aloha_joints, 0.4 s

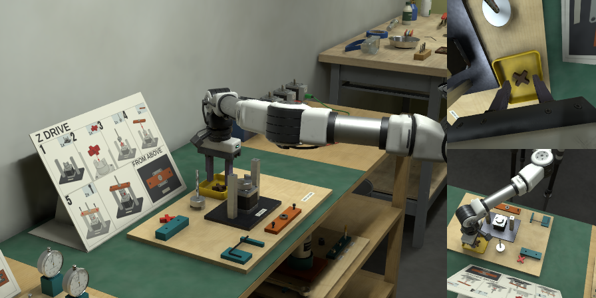R joints -21 92 100 62 84 81 -130, 885 -109 51, 1 -1 -100, 100 0 1, 46. Torso joints 636. Base. Camera 24 1317 761, 48 -81 -35, -86 -51 0
[-0.368, 1.601, 1.745, 1.082, 1.460, 1.421, -2.274, 0.42, 0.636, 0.000, 0.000, 0.000]

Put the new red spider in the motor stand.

[-0.441, 1.700, 1.675, 1.102, 1.404, 1.526, -1.942, 0.42, 0.636, 0.000, 0.000, 0.000]
